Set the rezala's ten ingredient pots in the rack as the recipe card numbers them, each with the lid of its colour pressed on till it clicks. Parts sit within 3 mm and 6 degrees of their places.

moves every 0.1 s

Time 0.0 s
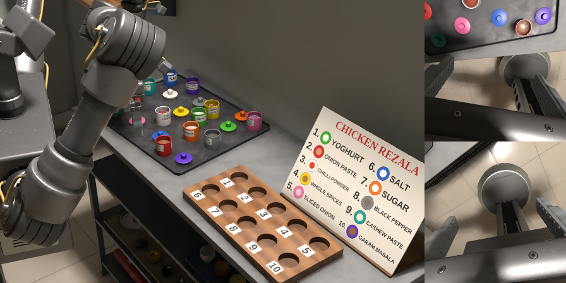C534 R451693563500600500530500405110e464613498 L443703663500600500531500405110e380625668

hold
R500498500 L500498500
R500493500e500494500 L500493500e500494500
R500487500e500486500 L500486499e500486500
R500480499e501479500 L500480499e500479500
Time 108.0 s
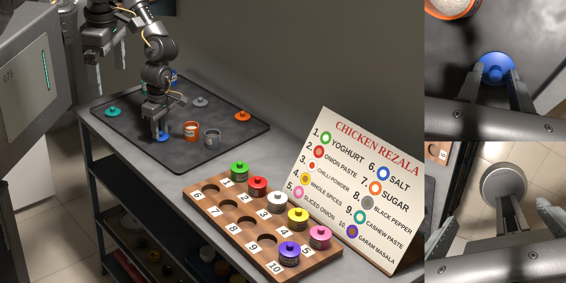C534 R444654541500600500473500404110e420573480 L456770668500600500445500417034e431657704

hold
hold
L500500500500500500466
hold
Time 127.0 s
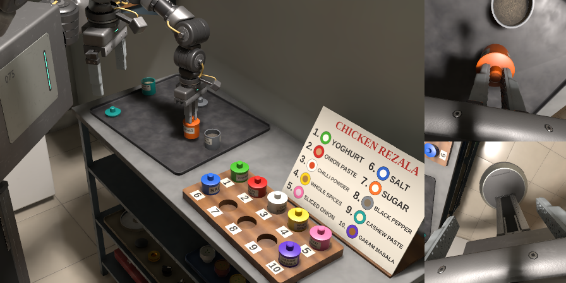C534 R445654541500600500473500404110e420573480 L481756668500600500445500417016e439656700

hold
hold
hold
hold
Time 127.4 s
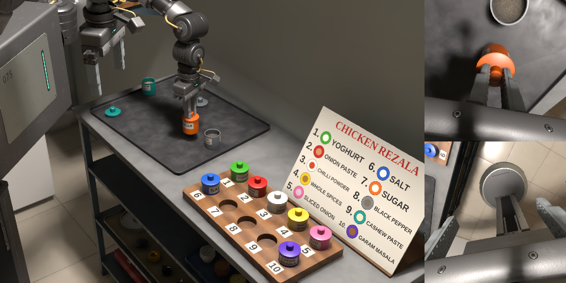C534 R444654540500600500473500404110e420573480 L480753668500600500445500417016e438655701

hold
hold
L501486493
L504474485
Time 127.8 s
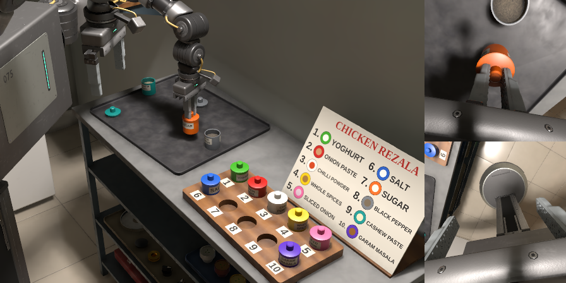C534 R444654541500600500473500404110e420573480 L480752668500600500445500417016e438655701

L510469470
Re500501500 L513474457e532493484
L516480447
L517486444
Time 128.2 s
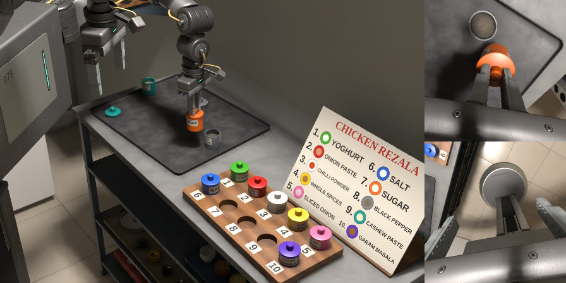C534 R444654541500600500473500404110e420574480 L485741653500600500445501417016e448652696

L517492442e549492466
L517494442e549489461
L517495442e548485456
L517495443e544486454
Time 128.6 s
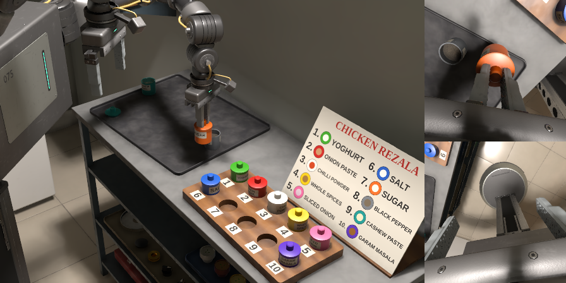C534 R444654541500600500473500404110e420573480 L492739631500600501445501417016e468648681

L517495442e541487451
L517495442
L517495442
L517496442
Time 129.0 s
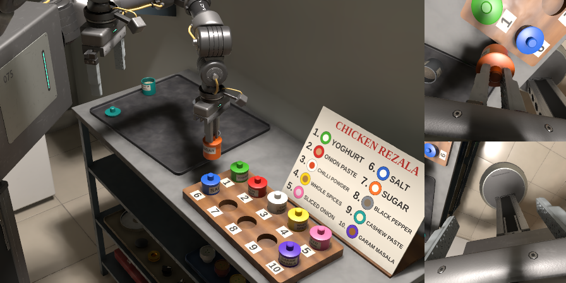C534 R444654540500600500473500404110e420573480 L499737609500600501445500417016e483645662

L517497442
L517500442
L516508444e519503446
L515516449
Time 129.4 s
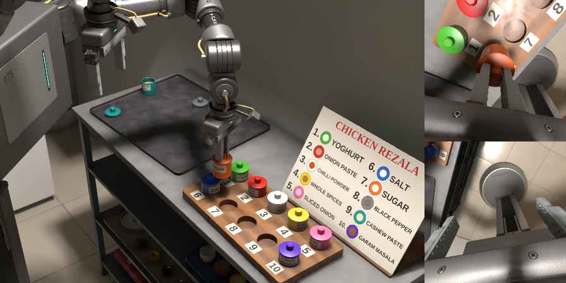C534 R444654541500600500473500404110e420573480 L506737587500600500445500417016e492645640

L510524463
L506526479
L503518493
L501508499
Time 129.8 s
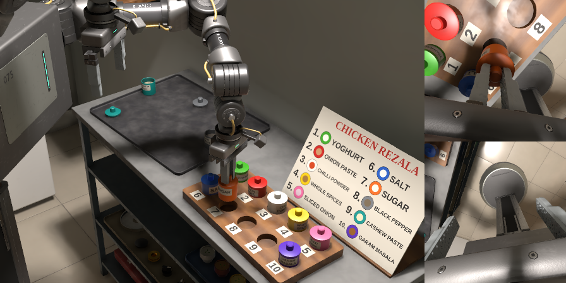C534 R445654540500600500473500404110e420573480 L509746576500600501445500417016e495651629

hold
hold
hold
L500499500
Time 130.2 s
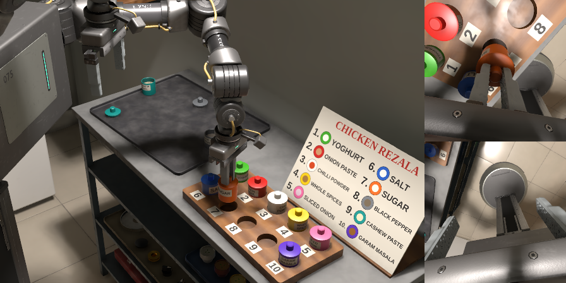C534 R444654540500600500473500404110e420573480 L509747576500600500445500417016e495652629

hold
hold
L500510501
L501521501
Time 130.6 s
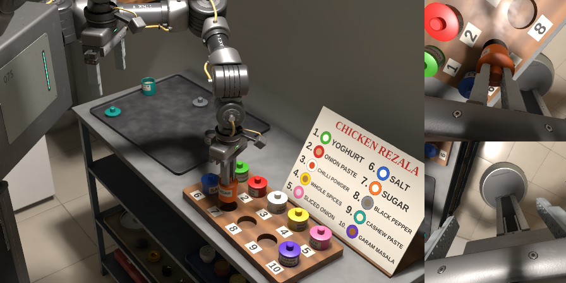C534 R444654541500600500473500404110e420573480 L509747576500600500445500417016e495652629

L501526501
L500522500
L500516500
L499512500
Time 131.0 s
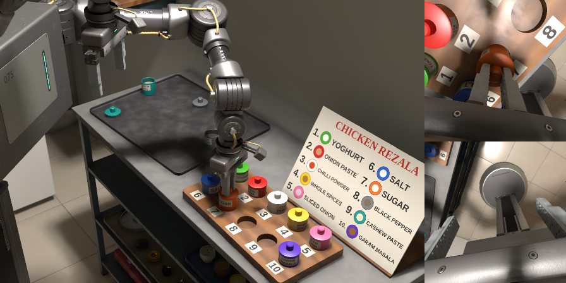C534 R445654540500600500473500404110e420573480 L509756577500600500445500417016e495658628

L500507500
hold
L500500500
hold
hold
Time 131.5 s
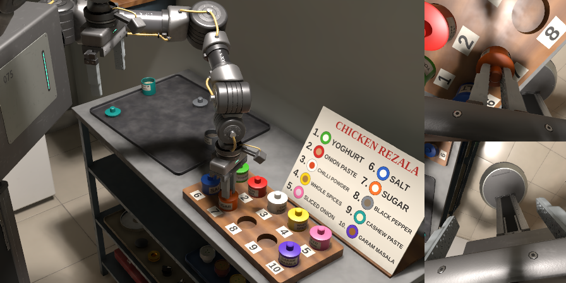C534 R444654540500600500473500404110e420573480 L509758577500600500445500417016e494660628

L500500500500501500518
hold
hold
hold
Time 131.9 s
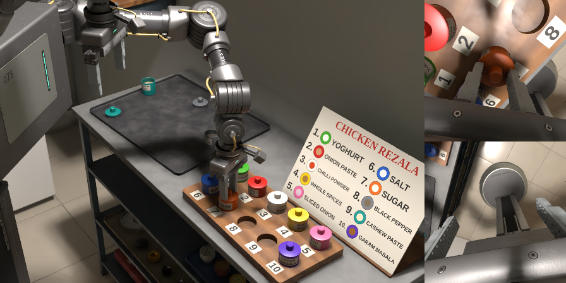C534 R444654540500600500473500404110e420573480 L509758577500600500444500417034e494660628

hold
hold
L499486502e501487502
L499471506
L497463520
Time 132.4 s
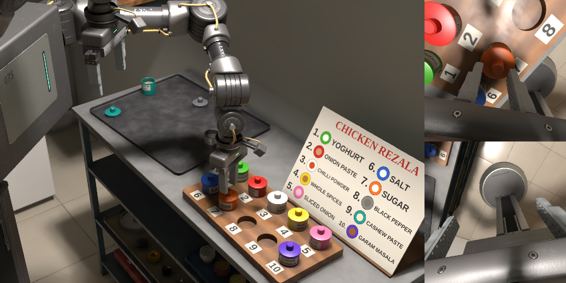C534 R445654540500600500473500404110e420574480 L509751578500600500444500417034e495655629

L494467535
L492482550
L492495557
L492504562
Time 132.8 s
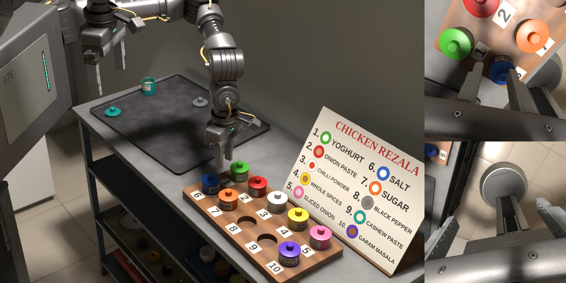C534 R444654541500600500473500404110e420574480 L506745597500600500444500417034e490650646

L492505561e477499554
L491506561e474498552
L490505560
L490505560
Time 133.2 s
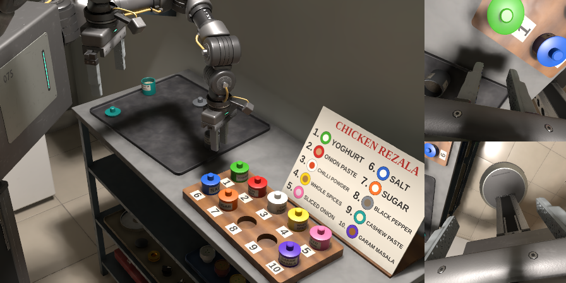C534 R444654540500600500473500404110e420573480 L502747621500600500444500417034e480650667

L491505560
L491505560
L491505561
L491505561
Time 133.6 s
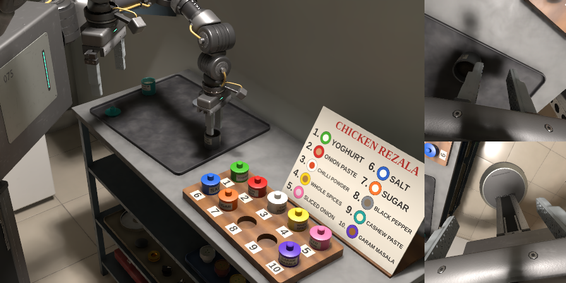C534 R444654541500600500473500404110e420573480 L499749644500600500444500417034e466651683

L491505560
L491505560
L491505560
L491505560
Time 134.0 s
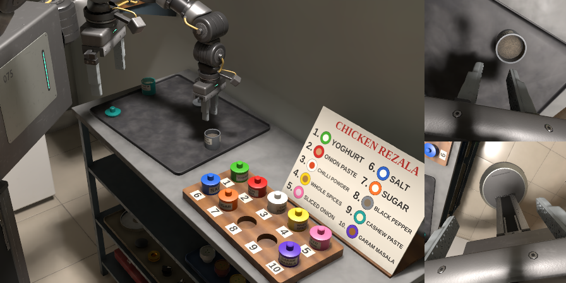C534 R444654541500600500473500404110e420573480 L495751667500600500444500417034e451653694

L491505561
L491505561
L491505561
L492505560
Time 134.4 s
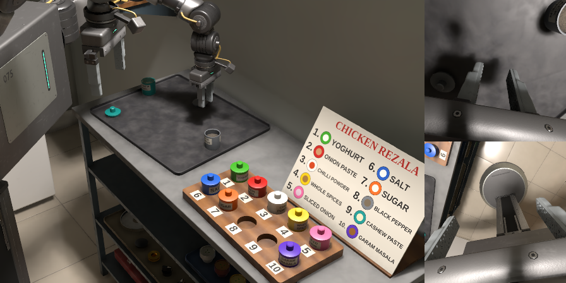C534 R444654541500600500473500404110e420573480 L492753691500600500444500417034e440654700

L492504560
L491505561
L492504558
L493504550
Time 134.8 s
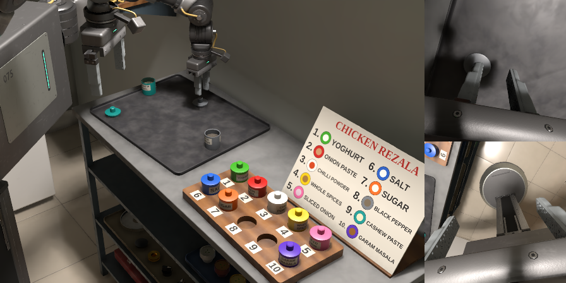C534 R444654541500600500473500404110e420573480 L488755714500600499444500417034e437655702

L494503538
L497502522
hold
hold
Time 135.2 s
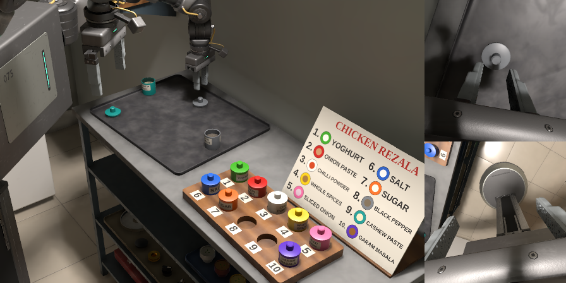C534 R444654541500600500473500404110e420573480 L487756722500600500444500417034e438655701

hold
hold
L498515499
L497529499
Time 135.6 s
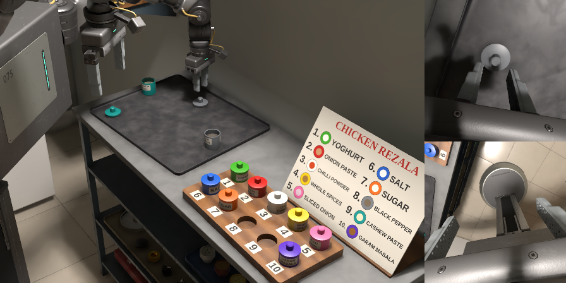C534 R444654541500600500473500404110e420573480 L487759722500600500444500417034e438656701

L497535499
L499528500
L500519500
L500512500
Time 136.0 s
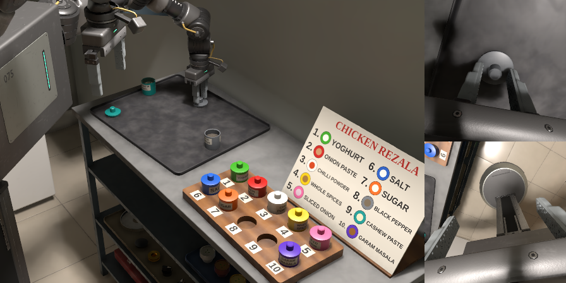C534 R445654541500600500473500404110e420573480 L487770722500600500444500417034e443660698

hold
hold
L500500500
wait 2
L500500499500500500466
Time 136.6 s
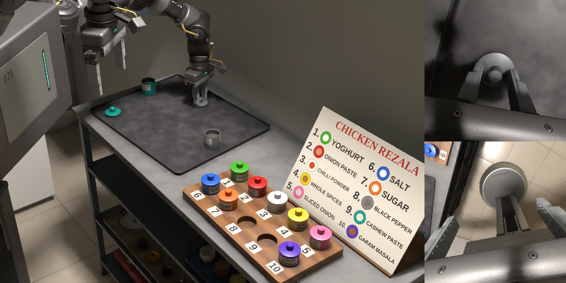C534 R444654541500600500473500404110e420573480 L486771722500600500444500417034e444661698

hold
hold
hold
hold
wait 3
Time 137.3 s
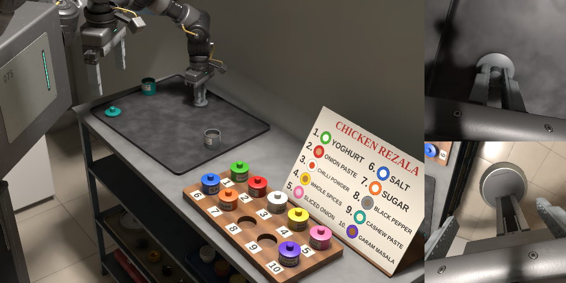C534 R444654541500600500473500404110e420573480 L486771721500600500444500417016e444661698

L501487494
L502474485
L505467470
L507469456
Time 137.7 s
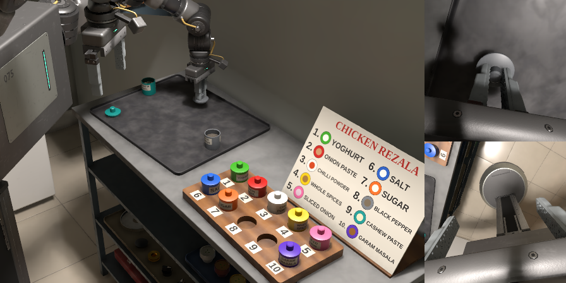C534 R445654541500600500473500404110e420573480 L487763716500600500444500417016e439657700

L509474446
L509479443
L510484442
L510487442
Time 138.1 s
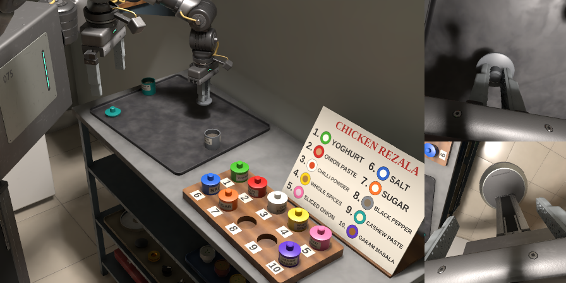C534 R444654541500600500473500404110e420573480 L491754695500600501444501417016e438655701

L510488441
L510489441
L510491440e529497486
L510493442e531496483
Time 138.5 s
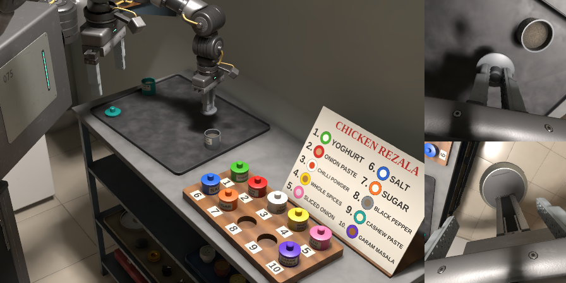C534 R444654541500600500473500404110e420573480 L495750672500600500444501417016e446655697

L508494450
L506495462
L503497479
L501499492
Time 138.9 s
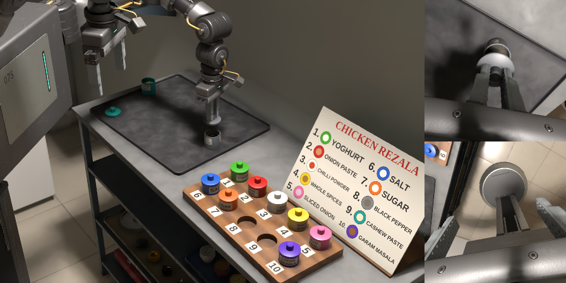C534 R445654540500600500473500404110e420574480 L498748657500600501444501417016e455654691

hold
hold
L500500500500499500500
hold
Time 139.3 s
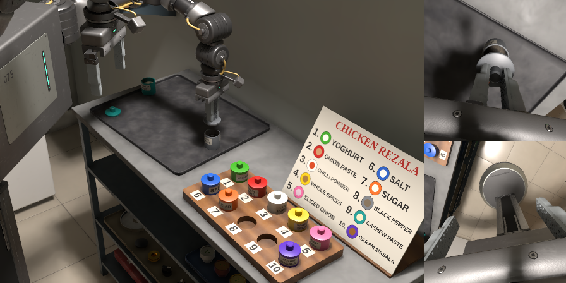C534 R444654541500600500473500404110e420574480 L498748657500600500444500417016e455654691

hold
hold
L499515500
L499529500
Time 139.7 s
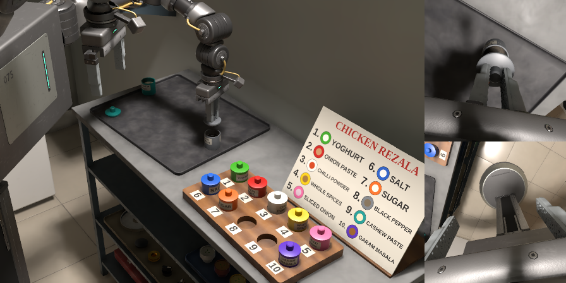C534 R444654541500600500473500404110e420574480 L498750657500600500445500417016e456654691

L499531501
L501522500
L501515500
L499513500
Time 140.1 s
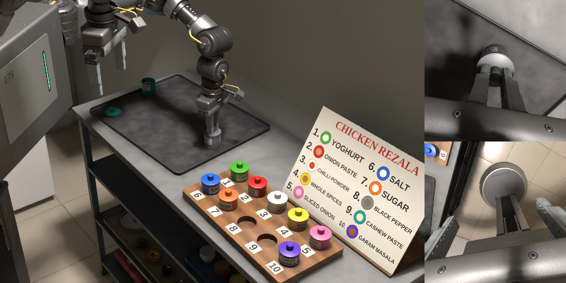C534 R445654541500600500473500404110e420574480 L498760657500600500445500417016e458658689

L499512500
L500515500
L500516500
L500514500
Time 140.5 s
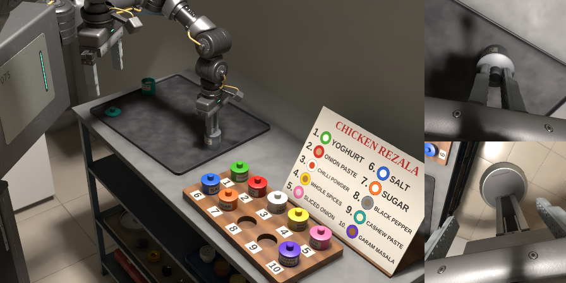C534 R443653540500600500473500404110e420574480 L498760657501600501445501416016e458658689

L499507501
L499497501
L499485501
L500474500
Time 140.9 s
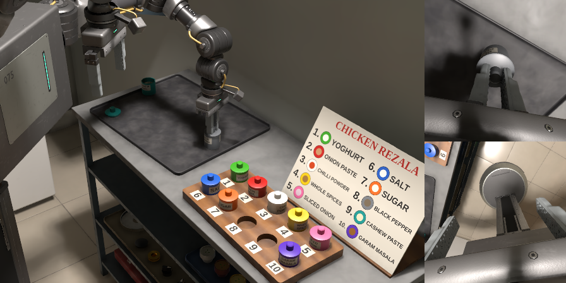C534 R445654541500600500473500404110e420574480 L498759657500600500445500417016e457658690

L499477499
hold
L499497499
hold
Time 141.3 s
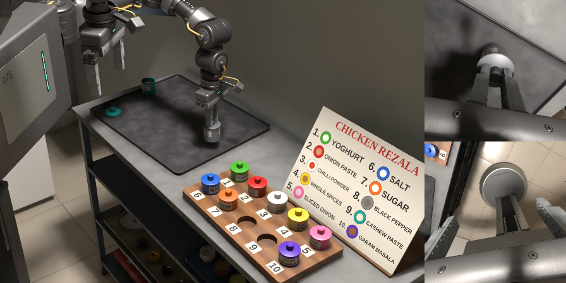C534 R444653540500600500473500404110e420574480 L497753657500600500445500417016e456656691

hold
hold
hold
L501488490e505493497
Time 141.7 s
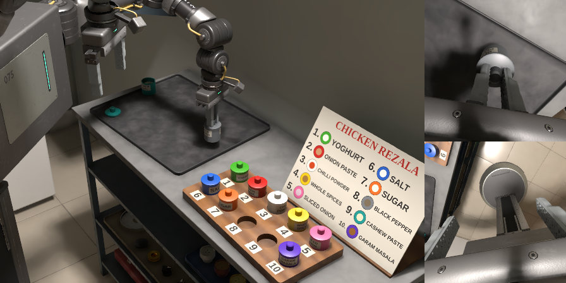C534 R444654541500600500473500404110e420574480 L498753657500600500445500417016e456656691

L504478480
L509473464
L512476452
L514479442
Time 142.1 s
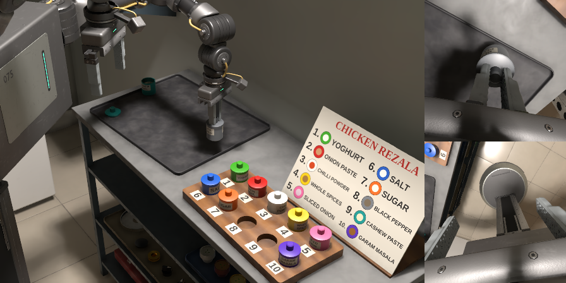C534 R444654541500600500473500404110e420574480 L501744645500600500445500417016e463652686

L514483440e538486461
L513486440e538483457
L513488440e536484454
L514490439e534484450
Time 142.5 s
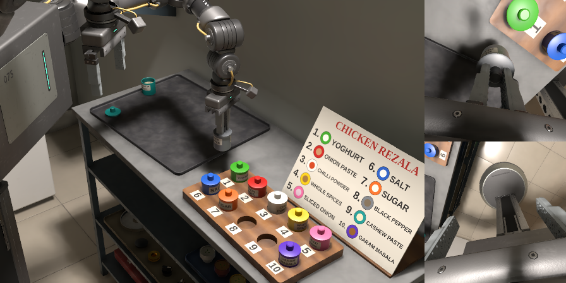C534 R444654540500600500473500404110e420573480 L506738622500600501445501417016e477647670

L514491439e531486448
L514491440e527490448
L514492439e524495446
L514494439e521498444
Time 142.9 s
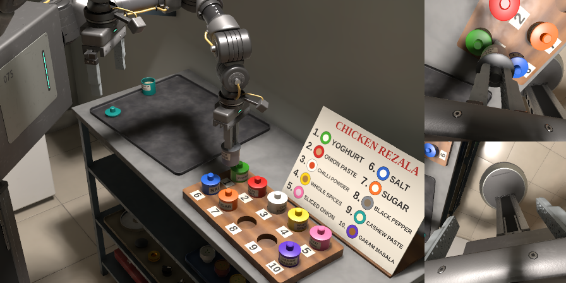C534 R444654541500600500473500404110e420573480 L512735599500600501445500417016e489643649

L514496439e517498445
L513500440
L514503440
L513512442
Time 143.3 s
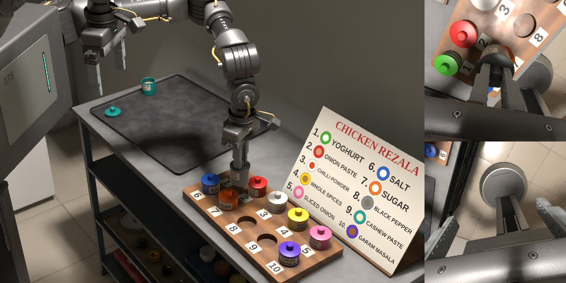C534 R444654541500600500473500404110e420574480 L517735575500600500445500417016e495644627

L512521447
L508528463
L505529479
L502520494
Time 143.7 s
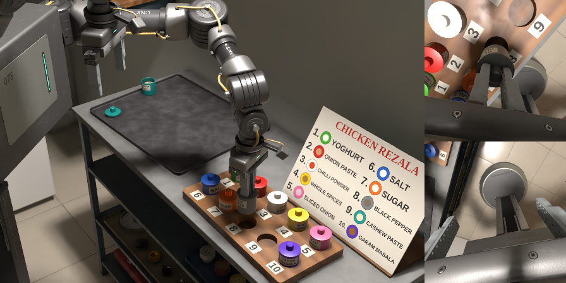C534 R445654540500600500473500404110e420574480 L521744559500600501445500417016e496651609

hold
L500500501
hold
hold
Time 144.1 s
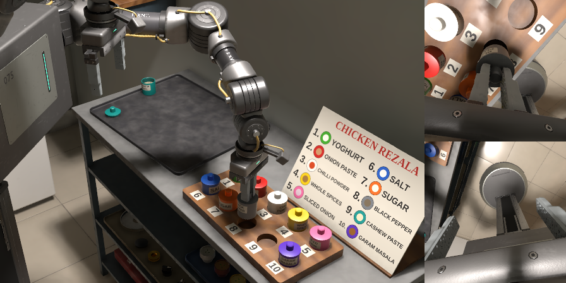C534 R444654541500600500473500404110e420574480 L521746559500600500445500417016e496653609

L500500500
hold
hold
L500511501e500504497
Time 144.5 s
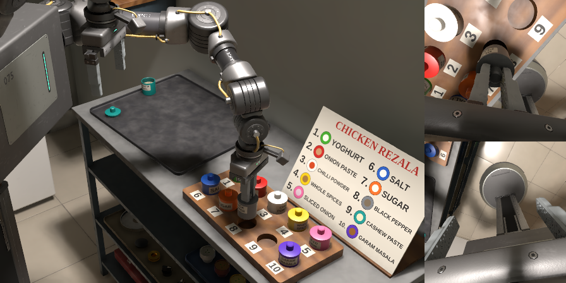C534 R444654540500600500473500404110e420574480 L521746559500600500445500417016e496653609

L500522501
L500526500
L500522500
L500516500
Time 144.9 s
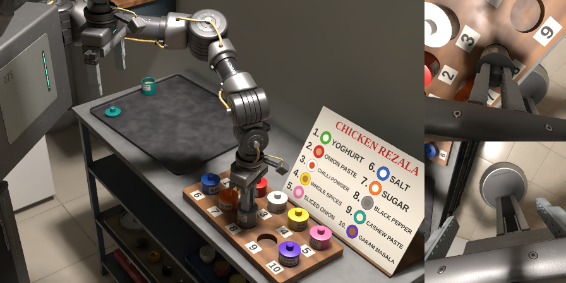C534 R444654540500600500473500404110e420574480 L521755559500600500445500417016e495658607

L500513500
L500507500
hold
hold
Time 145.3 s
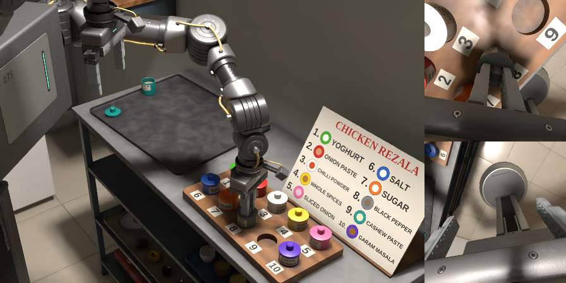C534 R444654541500600500473500404110e420574480 L521758559500600500445500417016e495660606

hold
L500501500500500501518
hold
hold
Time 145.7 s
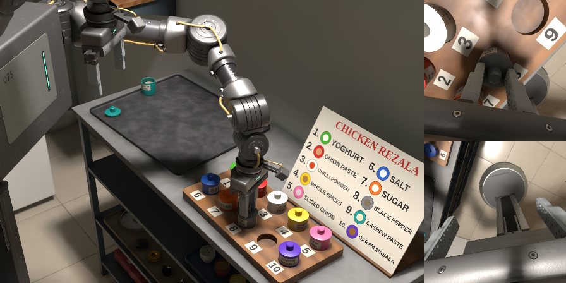C534 R444654540500600500473500404110e420574480 L521758559500600500445500417034e495660606

hold
hold
hold
L498486502
L496472506
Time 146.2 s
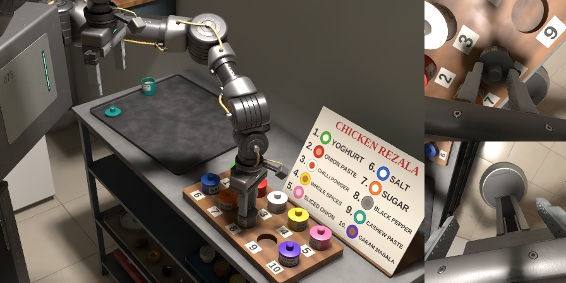C534 R445654540500600500473500404110e420574480 L521755560500600500445500417034e495659607

L489462516
L479467529e501473540
L470480540
L465494547
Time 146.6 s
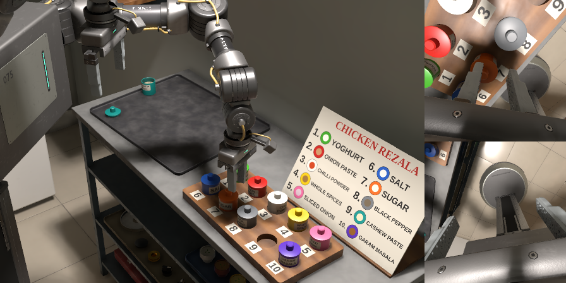C534 R444654540500600500473500404110e420574480 L512745571500600500445500417034e496650621

L464503549
L464505550
L463504550
L462504550e484500551
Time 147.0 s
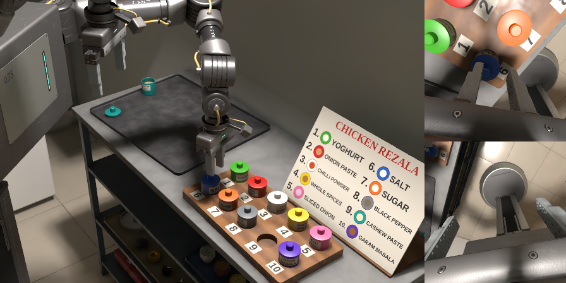C534 R445654540500600500473500404110e420574480 L498746590500600500445500417034e492651642

L463504550
L464504549
L463504549
L463504549
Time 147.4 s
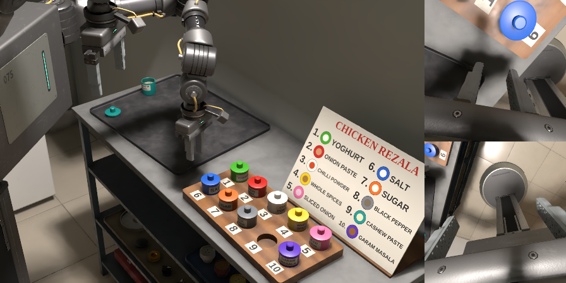C534 R444654541500600500473500404110e420574480 L484748609500600500445500417034e483652661

L463504549
L464504550
L463504550
L463504550
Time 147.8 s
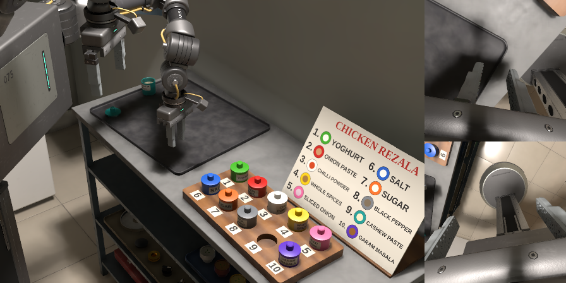C534 R444654541500600500473500404110e420574480 L470750628500600500445500417034e468654681

L463504549
L464504549
L464504549
L463504550
